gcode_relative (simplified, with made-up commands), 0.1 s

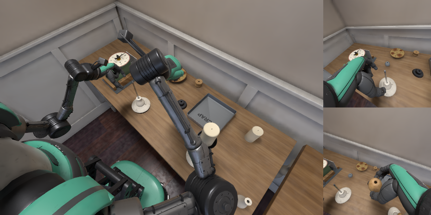R 473 -114 414, 10 40 -91, 97 -25 0, 38, tips 15 19 124, 23 72 125, 6 71 125, -11 43 56, -22 42 51. L 471 121 276, 21 -37 -91, -87 -49 0, 40, tips 15 -9 124, 15 -84 126, 6 -44 74, -10 -40 66, -21 -39 59. Base. Camera 175 -336 794, 42 34 -84, 52 -85 -8

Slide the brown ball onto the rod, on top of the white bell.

T1 G91 G1 X0.0 Y0.0 Z0.0 A0.0 B0.0 C0.0 S23.4
T2 G91 G1 X0.5 Y0.2 Z-0.2 A0.0 B0.0 C0.0 S40.2
M100 (base) -2.2 11.0 0.3
